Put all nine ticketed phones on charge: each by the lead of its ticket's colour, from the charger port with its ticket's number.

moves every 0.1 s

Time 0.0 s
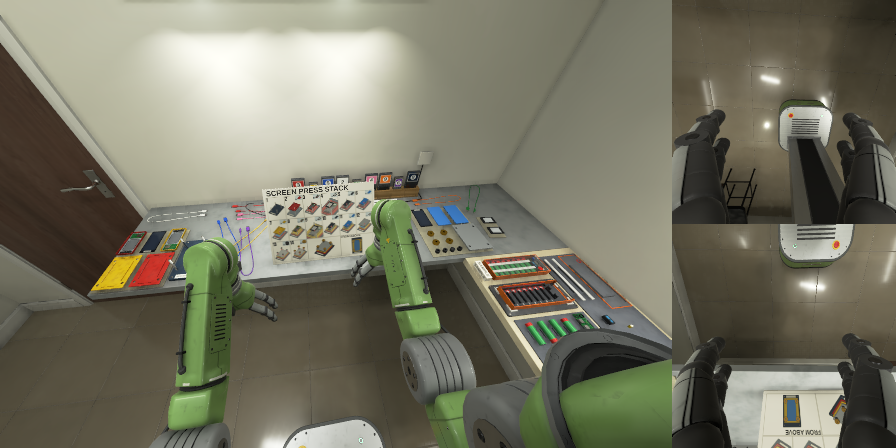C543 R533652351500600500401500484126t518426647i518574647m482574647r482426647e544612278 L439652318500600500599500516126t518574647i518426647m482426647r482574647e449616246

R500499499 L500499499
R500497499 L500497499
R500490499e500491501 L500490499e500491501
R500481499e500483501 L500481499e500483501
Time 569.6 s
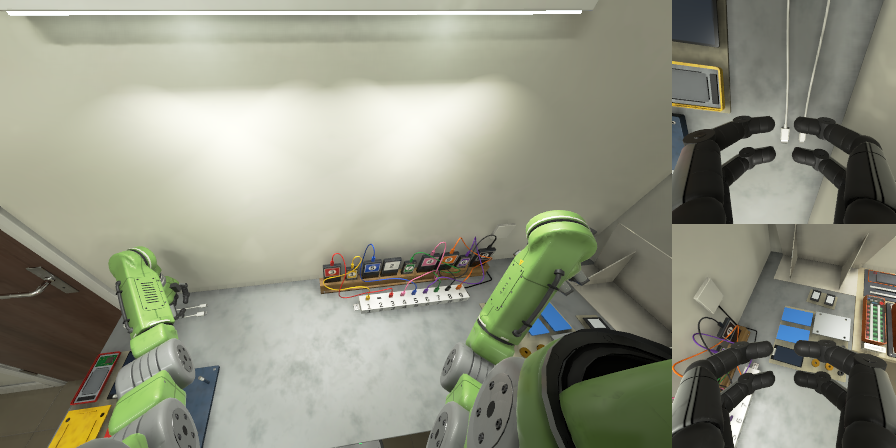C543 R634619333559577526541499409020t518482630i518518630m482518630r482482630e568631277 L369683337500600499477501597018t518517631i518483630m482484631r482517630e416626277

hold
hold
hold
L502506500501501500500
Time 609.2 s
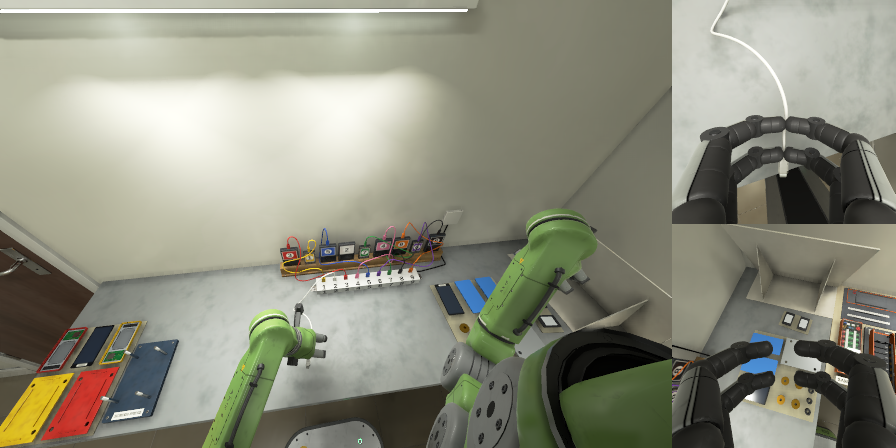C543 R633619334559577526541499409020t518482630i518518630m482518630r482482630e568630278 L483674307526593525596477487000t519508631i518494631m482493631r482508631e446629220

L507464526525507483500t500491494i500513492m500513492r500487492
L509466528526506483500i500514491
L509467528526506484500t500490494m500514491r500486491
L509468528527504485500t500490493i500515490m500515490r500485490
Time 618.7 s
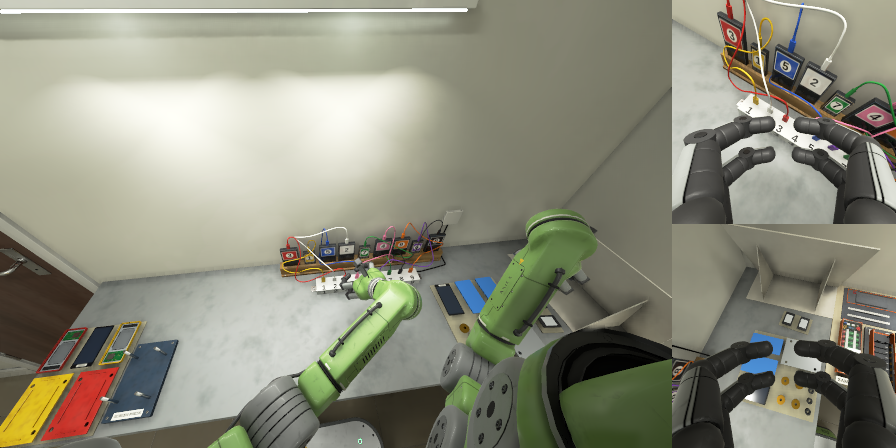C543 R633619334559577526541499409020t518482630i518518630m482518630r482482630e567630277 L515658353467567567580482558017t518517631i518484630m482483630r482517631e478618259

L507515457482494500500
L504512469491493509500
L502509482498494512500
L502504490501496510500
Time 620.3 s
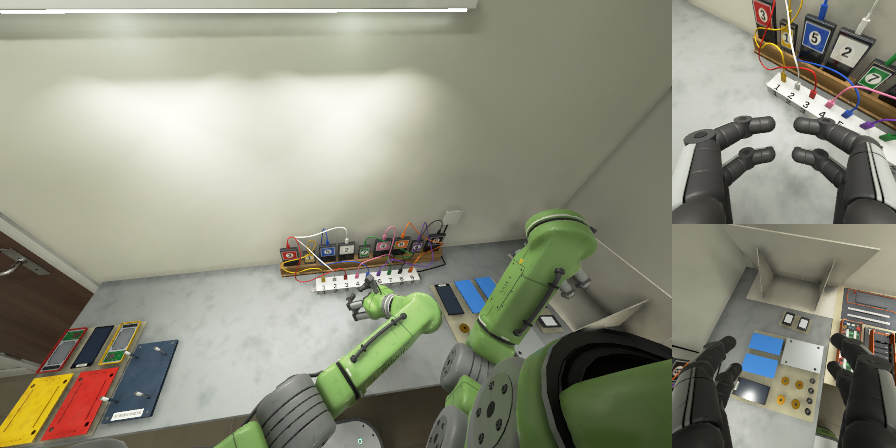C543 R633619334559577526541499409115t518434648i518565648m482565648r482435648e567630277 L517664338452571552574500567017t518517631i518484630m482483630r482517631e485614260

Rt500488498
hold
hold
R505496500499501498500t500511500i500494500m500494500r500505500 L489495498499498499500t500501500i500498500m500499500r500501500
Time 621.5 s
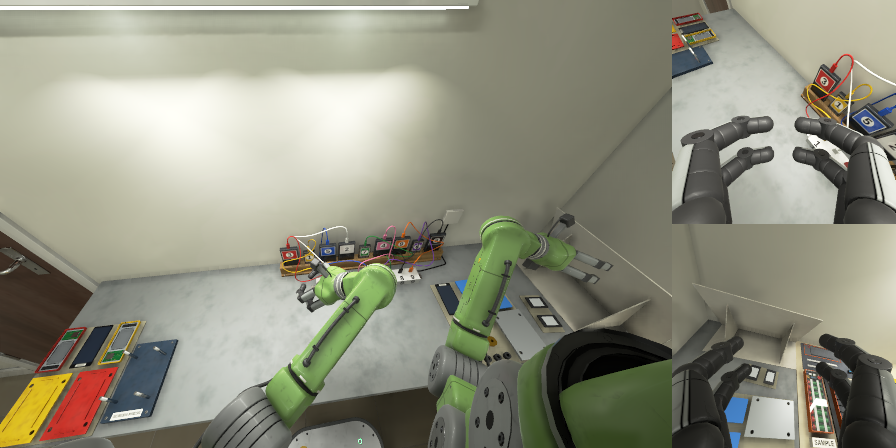C543 R649611337594532506516469406082t518448647i518546647m482545647r482453647e562634278 L479640335437567539547493588020t518518630i518482630m482482631r482518631e469613254

R520495503499495469500t500508500i500489500m500488500r500511500 L441465497509486504500
R521494504499492470500t500508500i500489500m500490500r500511500 L440466497509487504500
R523494504499490471500t500509500i500495500m500495500r500505500 L439469497508487503500
R525494504498486473500t500508500i500495500m500496500r500505500 L437471495506488502500
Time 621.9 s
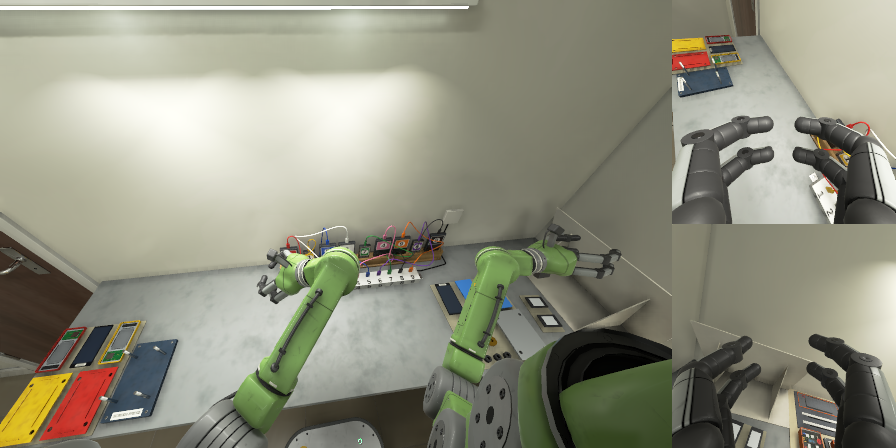C543 R659608340598492517512462409061t518459647i518536647m482535647r482463647e559641270 L454627334429561535532484594020t518518630i518482630m482482631r482518631e461612250

R526495503497482475500t500506500i500499500m500499500r500501500 L436473493505488502500
R527495503495479479500t500511499i500481496m500481496r500519496 L436477491504488501500
R527497501493477484500t500502500i500499500m500499500r500502500 L438481489502488500500
R520498499493482491500t500505499i500495499m500496499r500506499 L453488490501491500500
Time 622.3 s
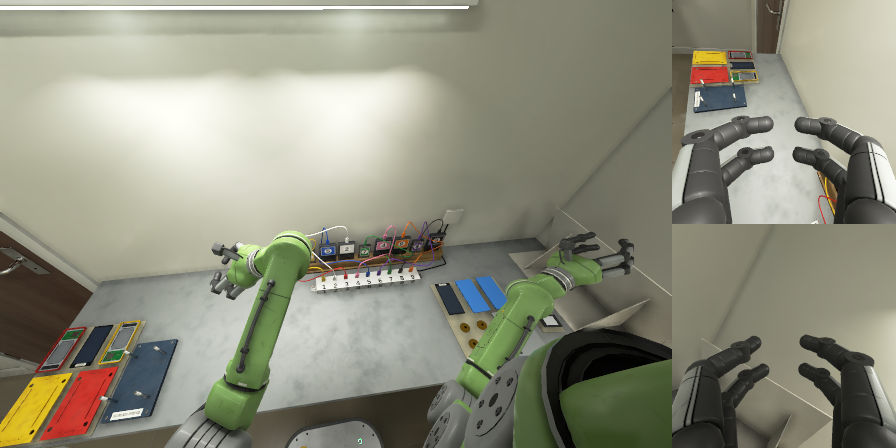C543 R670606342585471545526450417045t518467646i518527646m482527646r482472646e562644264 L429618330424560525516480597020t518518630i518482630m482482631r482518631e455613248

R512499497495488496500t500499500i500508501m500508501r500493501 L469494493500495500500e498520509
R507499498496491498500e504490496 L478497495499497500500
R507499499496492498500t500499501 L480498496499497500500
R507498498496493498500 L481498495499496500500
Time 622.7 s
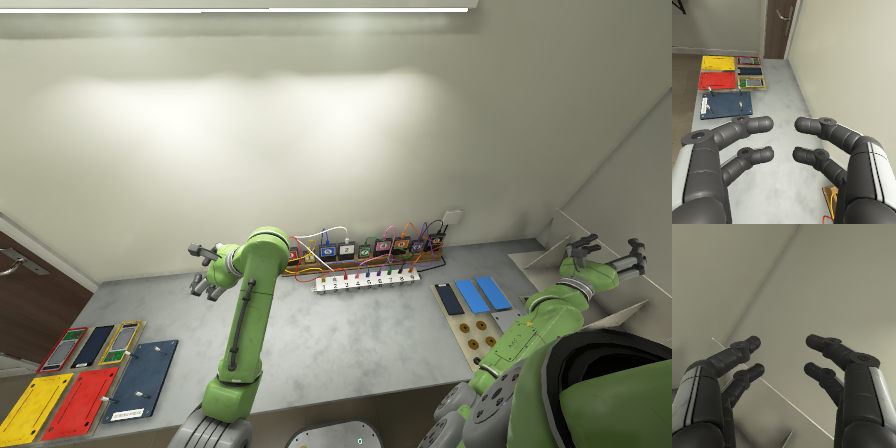C543 R673607343577471557534444425050t518467647i518533646m482532646r482468646e564640262 L420618328423561521512481597020t518518630i518482630m482482631r482518631e454619250

R507498497497493499500 L481498494500496499500
R507497496497493499500 L480497493500497499500
R510496497494490500500 L472497492499496498500
R513498499490487502500 L462498490498495497500
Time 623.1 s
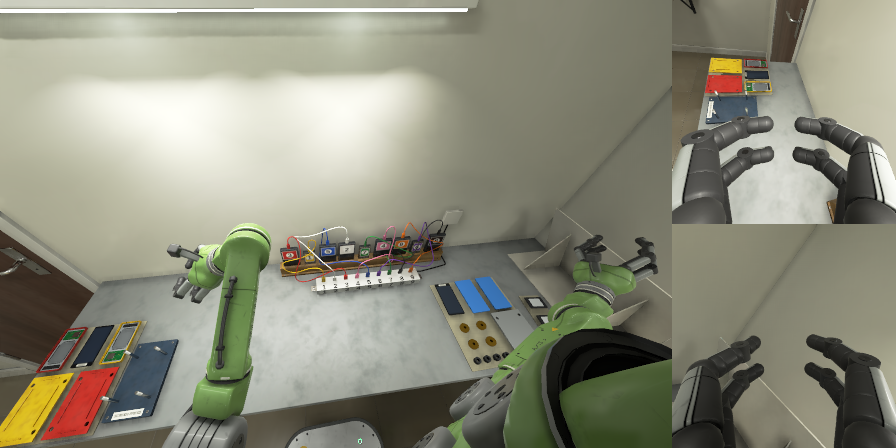C543 R676606343571473565540440431050t518467647i518533646m482532646r482467646e566625261 L413617326424562517507482598020t518518630i518482630m482482631r482518631e452618251

R514500499487485504500 L455498488497494496500
R516502499484484507500e526459501 L447498484496494495500e487503509
R517502499480484510500e532466502 L440498480495495494500e484504511
R518504500477486513500e534471504 L438499474495497494500
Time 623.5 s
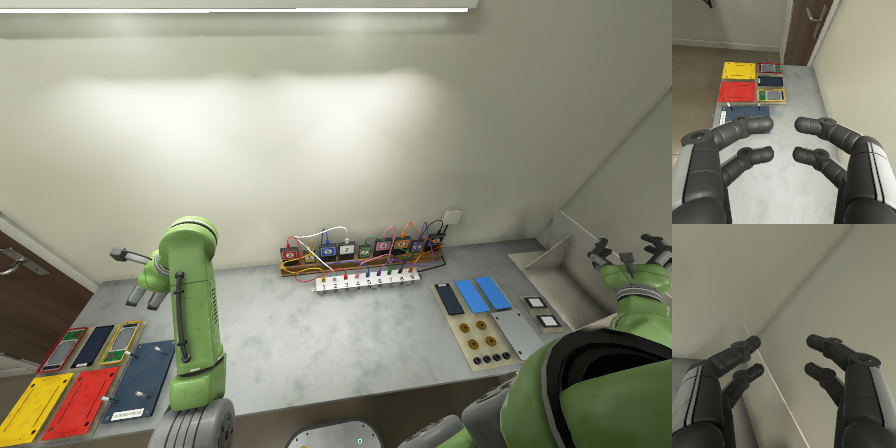C543 R682607344556495583558431457050t518467647i518533646m482532646r482467646e576608262 L392617320427568507498487599020t518518630i518482630m482482631r482518631e447619254

R517506500476488515500e536475506 L439499468495498493500
R516508500475491516500e537477509 L441499462495500494500
R516509499474494516500e538476513 L444499458495503495500
R515509500474497516500e538476516 L446500456495506496500e490501495
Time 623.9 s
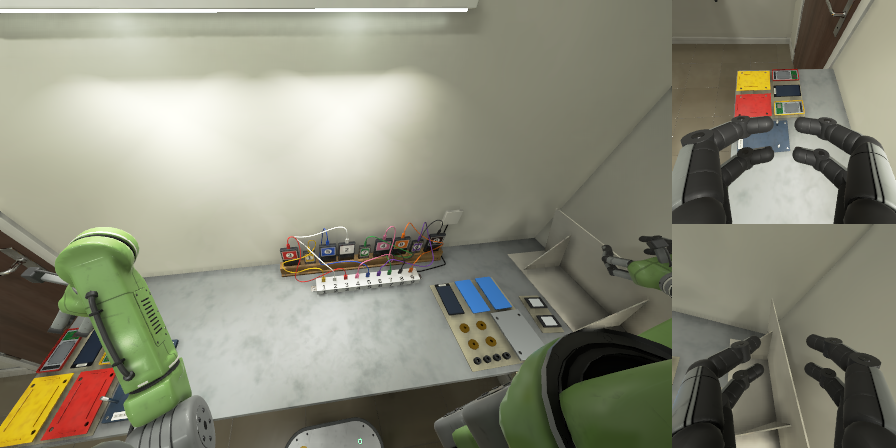C543 R690613344539539583578438493050t518467647i518533646m482532646r482467646e591598265 L365617304435576502498495600020t518518630i518482630m482482631r482518631e439618253

R514509501475498516500 L448500456496508498500e484502489
R512509502478500513500 L453501461497509499500
R511508501483500510500 L460500469498508500500
R511509501491501505500 L468500480498505501500
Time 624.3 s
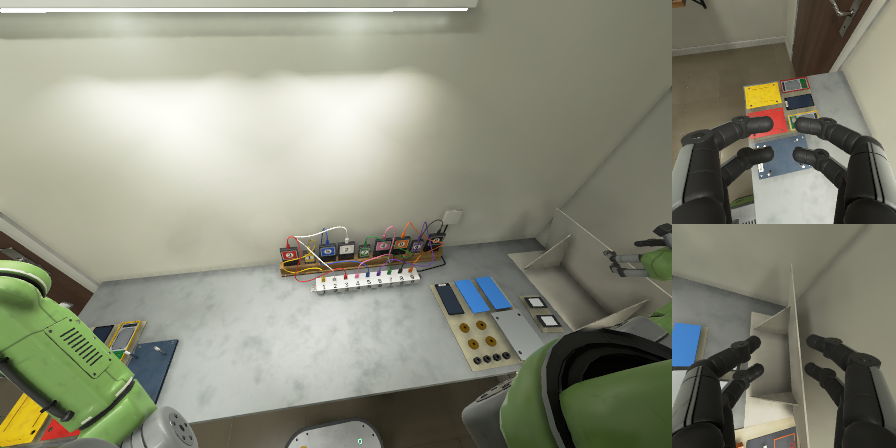C543 R695618345529567569588452509050t518467647i518533646m482532646r482467646e605586273 L347617289437577506509499600020t518518630i518482630m482482631r482518631e432619249

R511509501 L476501489
R507507500499500500500 L486501495
R503501499 L494500498
hold
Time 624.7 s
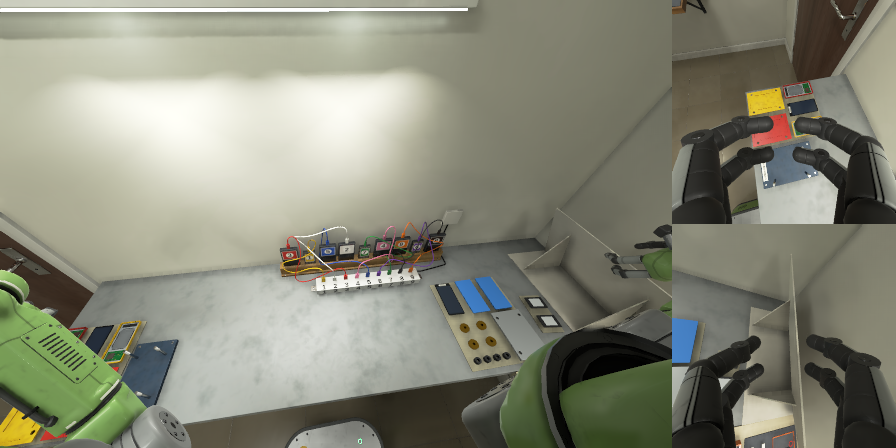C543 R698621345529568568588453510050t518467647i518533646m482532646r482467646e609584274 L342617288436577506510500599020t518518630i518482630m482482631r482518631e429619249

hold
hold
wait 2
R498497499 L498501499
R498497498
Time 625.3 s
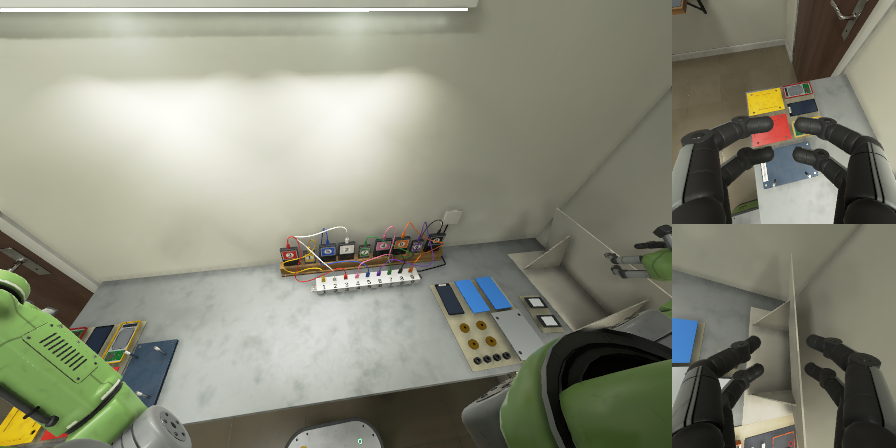C543 R698621345529568568588453510050t518467647i518533646m482532646r482467646e608584274 L342617288436577506510500599020t518518630i518482630m482482631r482518631e429619249

hold
hold
hold
B502497500
B510489500
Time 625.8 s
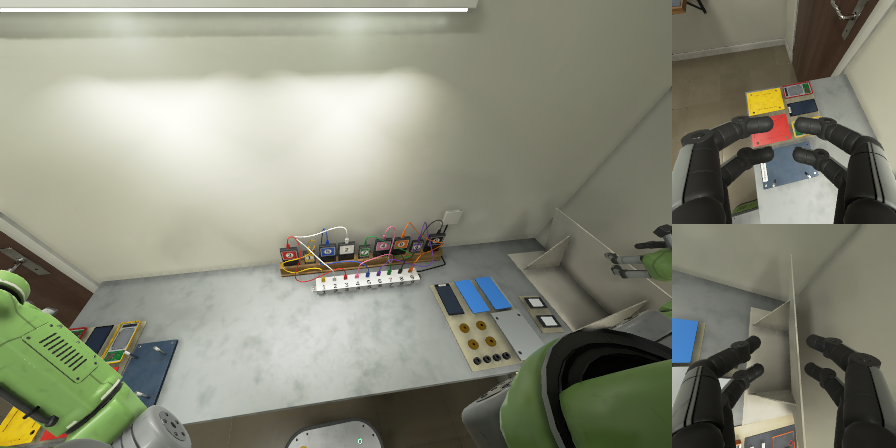C543 R698620345529568568588453510050t518467647i518533646m482532646r482467646e609584274 L342617288436577506510500599020t518518630i518482630m482482631r482518631e430619249

B520479500
B526472500
B525474500
B516483500
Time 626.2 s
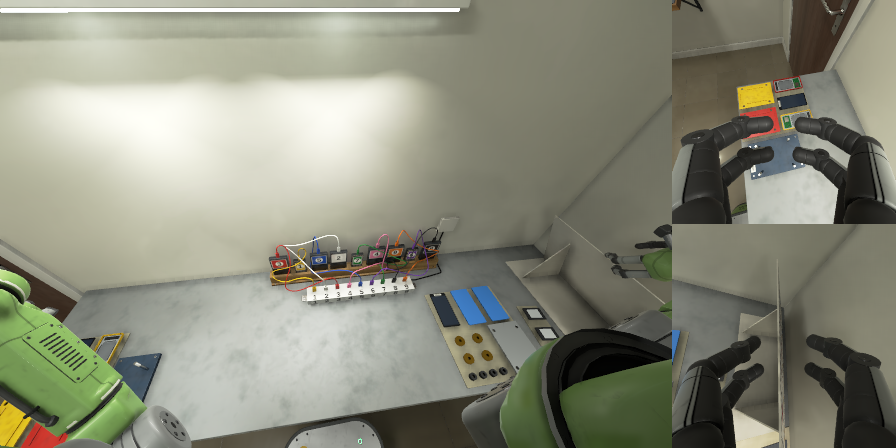C544 R698621345529568567588453510050t518467647i518533646m482532646r482467646e607584272 L342617288436577506510501599020t518518630i518482630m482482631r482518631e428619247

hold
hold
hold
hold
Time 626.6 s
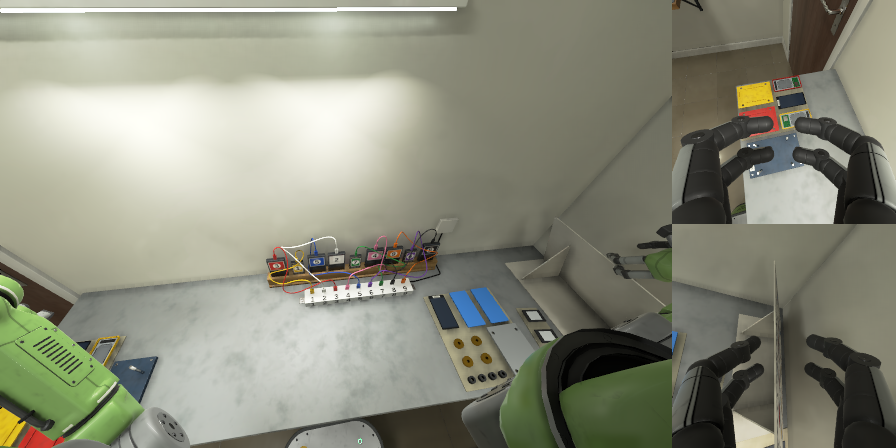C543 R698619344529567568587452509050t518467647i518533646m482532646r482467646e608584274 L342617287436577507510500600020t518518630i518482630m482482631r482518631e430619250

hold
hold
hold
hold
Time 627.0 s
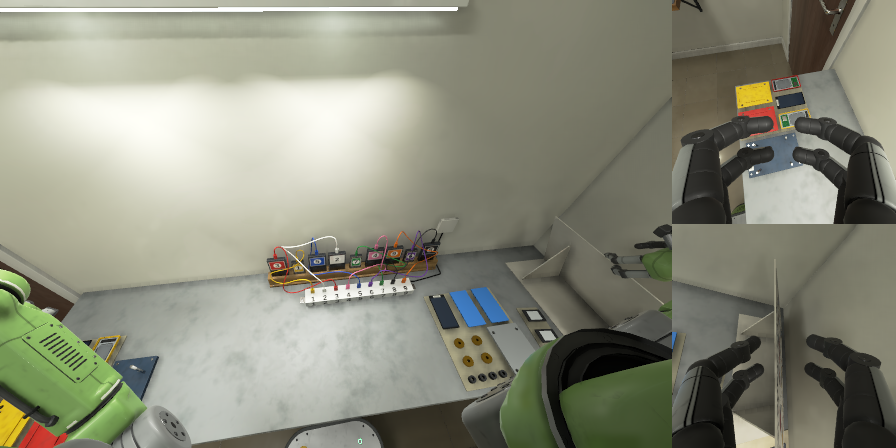C544 R698621345529568567588453510050t518467647i518533646m482532646r482467646e607584273 L342617288436577506510501599020t518518630i518482630m482482631r482518631e428619248

hold
hold
R497502496t500504499i500497500m500497500r500503500 L496501496e503496499
R500513500t500505499i500491500m500492500r500509500 Le503496499
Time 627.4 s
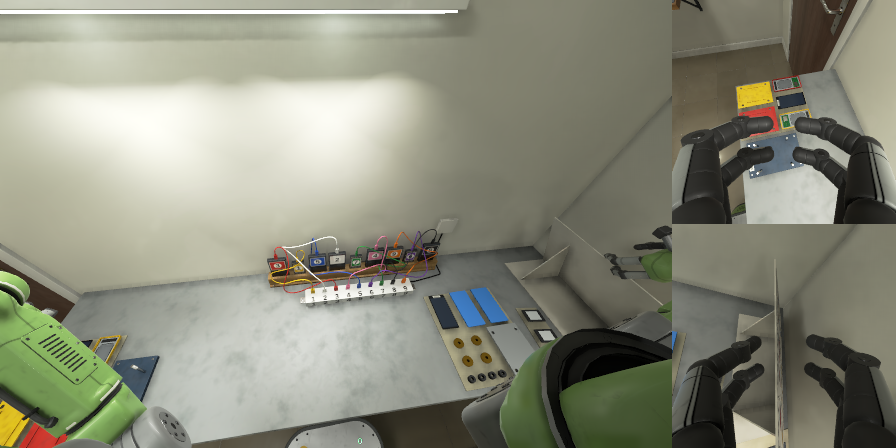C543 R698622345529568568588453510047t518469646i518532646m482531646r482468646e609585275 L342618288436577506510500600020t518518630i518482630m482482631r482518631e430619250

R504524503500499500500t500505500i500490500m500496500r500505500
R507529503501499500500t500504500i500495500m500496500r500505500
R509526501t500504500i500497500m500496500r500504500 L501499500
R508522499t500504500
